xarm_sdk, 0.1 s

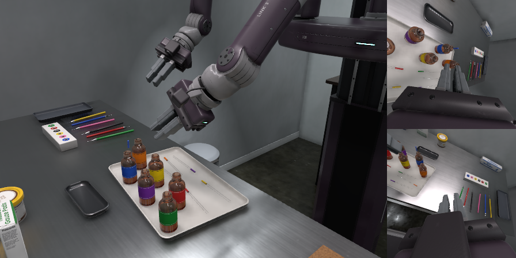R 491 -347 1023, 79 4 -61, 36 -84 41, 14. L 619 -127 973, 40 -62 -68, -6 -76 65, 13. Camera 961 411 1252, -58 -71 -40, -77 63 -1
right.set_servo_cartesian([490.9, -346.9, 1023.0, 146.4, -42.7, 47.4])
right.set_gripper_position(124)
left.set_servo_cartesian([619.2, -126.7, 973.4, 136.0, -19.8, 13.9])
left.set_gripper_position(115)

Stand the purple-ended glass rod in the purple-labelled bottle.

right.set_servo_cartesian([491.7, -347.0, 1023.7, 155.2, -47.5, 35.6])
left.set_servo_cartesian([611.4, -124.7, 974.4, 135.2, -11.3, 18.6])
